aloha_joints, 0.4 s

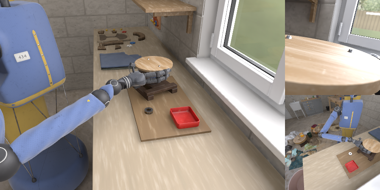R joints 63 24 -82 115 7 -20 144, 717 320 893, 41 91 7, 90 -42 15, 118, tips 0 -70 177, 15 79 178, -15 63 178. Torso joints 458. Base. Camera 1194 -609 1362, -45 73 -51, 85 52 -1
[1.095, 0.424, -1.439, 1.999, 0.127, -0.357, 2.508, 0.78, 0.000, -0.070, 0.177, 0.015, 0.079, 0.178, -0.015, 0.063, 0.178, 0.458, 0.000, 0.000, 0.000]

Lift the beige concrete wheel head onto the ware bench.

[1.095, 0.424, -1.439, 1.999, 0.127, -0.357, 2.509, 0.64, 0.000, -0.062, 0.178, 0.015, 0.068, 0.179, -0.015, 0.054, 0.178, 0.458, 0.000, 0.000, 0.000]
